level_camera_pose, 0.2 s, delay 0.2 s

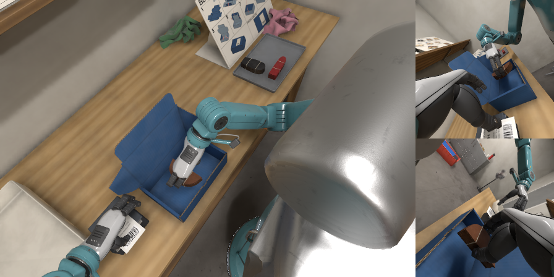R -126 664 258, -29 96 5, -54 -12 -83, 42, tips 15 18 124, 21 75 125, 4 76 125. L -246 621 122, 9 94 34, -26 35 -90, 73, tips 15 -3 124, 21 -91 125, 4 -91 125. Base. Camera 1628, -7 87 49, 100 8 0
R468666315471596505446488417042t500500500i500500500m500500500 L438655280509594534474535410073t500500500i500500500m500500500 B500500500

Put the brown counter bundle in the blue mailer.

R460681314471595504445487417027t503532491i499479494m500489497 Li500501500
